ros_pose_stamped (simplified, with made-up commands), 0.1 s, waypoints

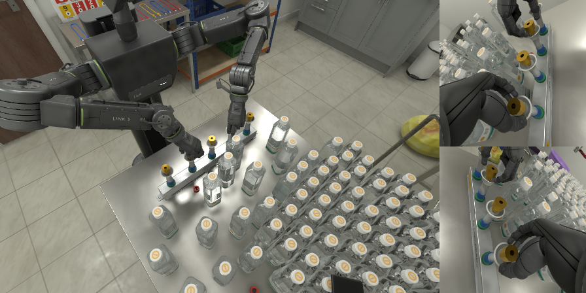R 446 -41 170, -11 -11 -99, 72 68 -16, 36, tips 12 15 105, 20 63 106, 5 63 105, -8 34 55, -18 33 48. L 448 159 168, -11 12 -99, -67 72 16, 36, tips 13 -15 104, 20 -64 106, 5 -63 105, -8 -34 53, -18 -33 47. Base. Camera 831 -242 823, -43 38 -82, 64 77 3
right_pose: {position: {x: 0.4463, y: -0.0411, z: 0.1696}, orientation: {x: -0.396, y: -0.915, z: 0.075, w: 0.030}}
right_gripper: {position: 0.0357}
right_thumb: {thumb_x: 0.0121, thumb_y: 0.0149, thumb_z: 0.1045}
right_index: {index_x: 0.0196, index_y: 0.0631, index_z: 0.1056}
right_middle: {middle_x: 0.0049, middle_y: 0.0632, middle_z: 0.1050}
right_ring: {ring_x: -0.0084, ring_y: 0.0339, ring_z: 0.0548}
right_little: {little_x: -0.0185, little_y: 0.0332, little_z: 0.0476}
left_pose: {position: {x: 0.4476, y: 0.1585, z: 0.1683}, orientation: {x: 0.364, y: -0.928, z: -0.073, w: 0.029}}
left_gripper: {position: 0.0360}
left_thumb: {thumb_x: 0.0127, thumb_y: -0.0151, thumb_z: 0.1045}
left_index: {index_x: 0.0202, index_y: -0.0640, index_z: 0.1056}
left_middle: {middle_x: 0.0049, middle_y: -0.0633, middle_z: 0.1054}
left_ring: {ring_x: -0.0083, ring_y: -0.0339, ring_z: 0.0527}
left_little: {little_x: -0.0185, little_y: -0.0331, little_z: 0.0474}
base: {forward: 0.0000, left: 0.0000, turn_left: 0.000}

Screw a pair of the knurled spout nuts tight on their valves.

right_pose: {position: {x: 0.4490, y: -0.0414, z: 0.1693}, orientation: {x: -0.072, y: -0.995, z: 0.072, w: 0.005}}
right_gripper: {position: 0.0353}
right_thumb: {thumb_x: 0.0119, thumb_y: 0.0143, thumb_z: 0.1046}
right_index: {index_x: 0.0196, index_y: 0.0630, index_z: 0.1057}
right_middle: {middle_x: 0.0049, middle_y: 0.0629, middle_z: 0.1050}
right_ring: {ring_x: -0.0084, ring_y: 0.0335, ring_z: 0.0551}
right_little: {little_x: -0.0175, little_y: 0.0333, little_z: 0.0486}
left_pose: {position: {x: 0.4489, y: 0.1569, z: 0.1697}, orientation: {x: 0.650, y: -0.756, z: -0.052, w: 0.049}}
left_gripper: {position: 0.0351}
left_thumb: {thumb_x: 0.0124, thumb_y: -0.0148, thumb_z: 0.1045}
left_index: {index_x: 0.0203, index_y: -0.0640, index_z: 0.1056}
left_middle: {middle_x: 0.0049, middle_y: -0.0635, middle_z: 0.1054}
left_ring: {ring_x: -0.0083, ring_y: -0.0339, ring_z: 0.0547}
left_little: {little_x: -0.0174, little_y: -0.0331, little_z: 0.0481}
base: {forward: 0.0000, left: 0.0005, turn_left: 0.000}
